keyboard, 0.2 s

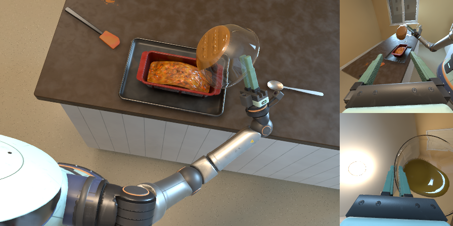R 264 804 480, -36 -68 64, -39 73 56, 10. L -420 760 427, 94 16 29, 29 3 -96, 80. Camera 1995, 6 93 36, 100 -6 0

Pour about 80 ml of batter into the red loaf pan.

R> a2 r1 w1 l1 x10
